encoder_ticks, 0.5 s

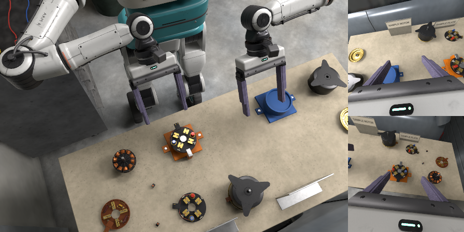R joints 87 42 -88 141 -131 94 92, 429 -119 1002, 64 6 -77, 9 -100 1, 110. L joints 92 47 -93 131 -129 88 90, 492 173 1002, 64 6 -77, 9 -100 0, 110. Torso joints 378. Base. Camera 747 -206 1788, -35 13 -93, 30 95 1
3040,2522,1047,3657,556,3122,3095,110,3096,2583,994,3537,576,3049,3076,110,378,0,0,2048

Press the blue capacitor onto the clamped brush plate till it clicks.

done
